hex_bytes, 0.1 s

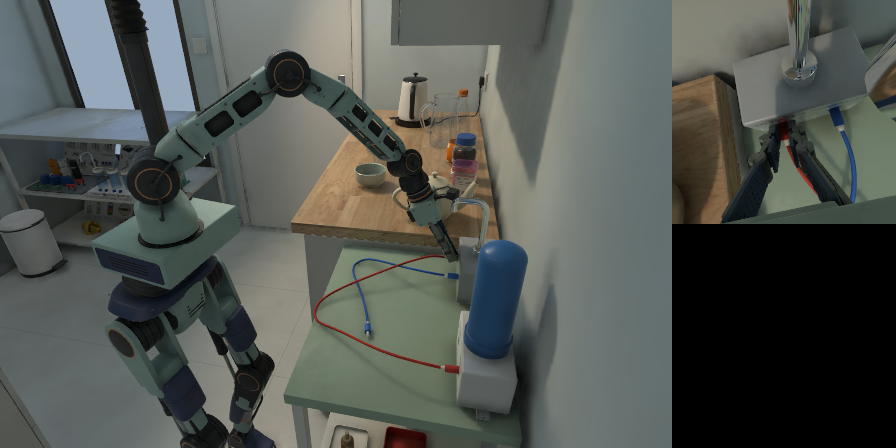R 282 647 938, 46 88 -12, -25 0 -97, 14. Camera 716, -2 50 86, 100 4 0

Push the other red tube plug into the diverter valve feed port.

806802805800800800FFF
